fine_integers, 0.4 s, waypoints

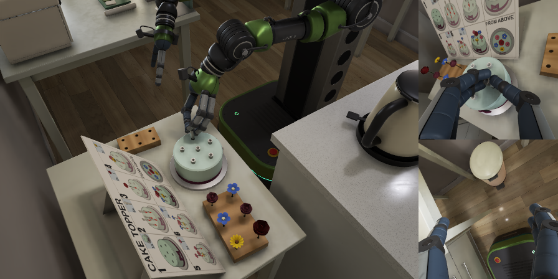R 513 -112 27, 36 13 -92, -36 -89 -27, 126, tips 0 -75 146, 12 74 147, -12 74 147. L 574 225 108, 64 49 -59, 19 -85 -49, 0, tips 0 10 145, 12 -4 144, -12 -10 146. Base. Camera 830 725 730, -34 -55 -77, -85 53 0
51259,-11209,2745,-28241,6072,-4919,12610,0,-7485,14559,1151,7366,14673,-1151,7366,14673,57406,22463,10805,-23992,50,-9661,35,0,1019,14465,1152,-407,14374,-1151,-1044,14648,0,0,0

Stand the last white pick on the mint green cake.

51264,-11226,2741,-28238,6071,-4928,12610,0,-7483,14560,1152,7360,14675,-1152,7360,14675,57358,22418,10515,-24002,64,-9605,0,0,490,14277,1151,-373,14354,-1151,-135,14295,3,6,1
